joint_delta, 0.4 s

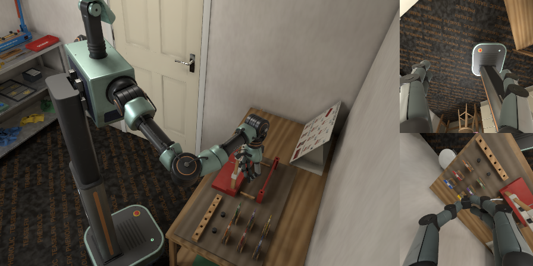R joints 9 69 97 60 -107 -77, 413 -567 381, -7 -17 -98, 15 97 -18, 13, tips 0 -15 145, 12 14 147, -12 14 146. L joints -32 4 135 1 -103 89, 241 256 185, 0 4 -100, -5 -100 -4, 126, tips 0 75 145, 12 -74 147, -12 -74 147. Torso joints 916. Base. Camera -254 -1112 1329, 44 60 -66, 83 -55 5

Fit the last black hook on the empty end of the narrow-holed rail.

R502497499497498499488t500508497i500493497m500495498 L501500499499500500500 B472406630
